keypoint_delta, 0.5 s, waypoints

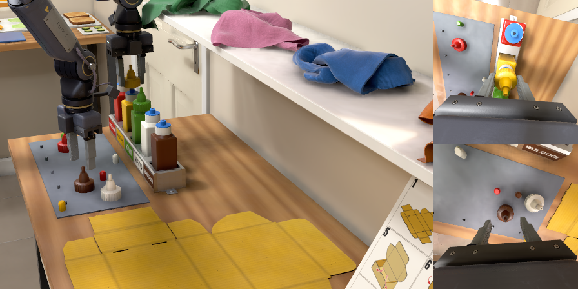R -302 600 1392, 0 100 0, 67 0 -74, 60. L -220 496 1674, 0 100 0, 89 0 46, 43. Base. Camera 678, 0 37 93, 100 0 0

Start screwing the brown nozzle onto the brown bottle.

R500558501527499470473499529 L502518500465500520531500481 B500500500
